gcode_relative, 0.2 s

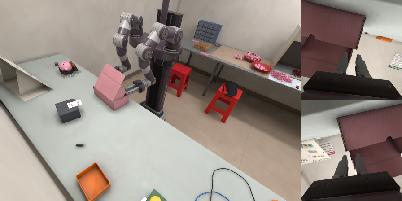R 439 -108 108, 99 10 -7, -10 99 5, 26. L 451 125 111, 99 -15 -6, 15 99 -5, 27. Base. Camera 1021 692 739, -64 -41 -66, -62 78 12

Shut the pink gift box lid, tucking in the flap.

T1 G91 G1 X-7.9 Y-22.4 Z13.3 A1.3 B-0.3 C6.7 S39.6
T2 G91 G1 X-0.8 Y23.5 Z8.7 A3.0 B2.4 C-5.1 S4.3
